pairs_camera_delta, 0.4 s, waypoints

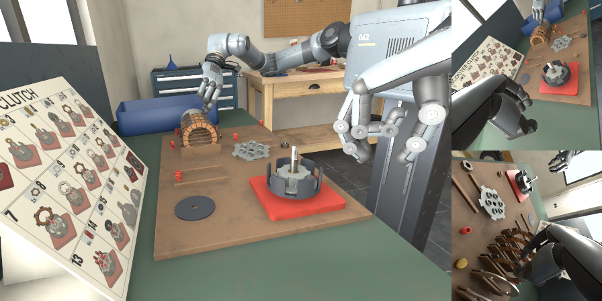R -68 -138 805, -44 86 25, 20 36 -91, 3, tips 24 29 125, 25 63 125, 6 35 76, -12 33 68. L 189 -1 304, 6 93 37, 82 17 -55, 26, tips 16 -26 124, 25 -68 125, 6 -68 125, -13 -40 66. Base. Camera 310, -6 -92 -38

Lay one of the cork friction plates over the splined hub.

R: position x=-8 y=+16 z=+5 rotation rx=+0.0 ry=+0.0 rz=+0.1 grip=+1 thumb thumb_x=+0 thumb_y=+0 thumb_z=+0 index index_x=+0 index_y=+0 index_z=+0 middle middle_x=+0 middle_y=+0 middle_z=+0 ring ring_x=+0 ring_y=+0 ring_z=+0 | L: position x=+0 y=+0 z=+0 grip=-1 thumb thumb_x=+0 thumb_y=+0 thumb_z=+0 index index_x=+0 index_y=+0 index_z=+0 middle middle_x=+0 middle_y=+0 middle_z=+0 ring ring_x=+0 ring_y=+0 ring_z=-1 | base forward=+0 left=+0 turn_left=+0.0
